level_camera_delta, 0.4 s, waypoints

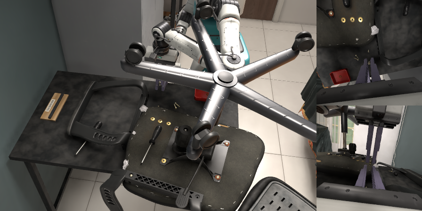R 26 997 1092, -23 0 -97, -97 0 23, 18. L 25 960 1088, -1 100 1, -97 -1 23, 11. Base. Camera 1845, 1 72 70, 100 -2 0

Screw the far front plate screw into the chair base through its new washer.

R502500515 L483485448500500500496 B500500500
